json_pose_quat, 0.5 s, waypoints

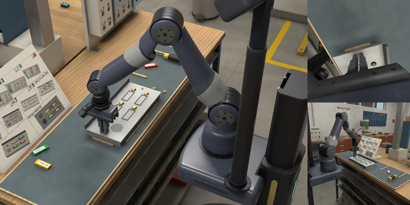R 470 150 59, -1 0 -100, 100 1 -1, 8. Base. Camera -330 1219 1293, 37 -67 -64, -88 -47 -2
{"arm": {"position": [0.470, 0.150, 0.059], "rotation": [0.003, -0.704, -0.710, 0.004], "gripper": 0.008}, "base": [0.000, 0.000, 0.000]}

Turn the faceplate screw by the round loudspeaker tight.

{"arm": {"position": [0.470, 0.151, 0.059], "rotation": [0.001, -0.971, -0.239, 0.003], "gripper": 0.000}}
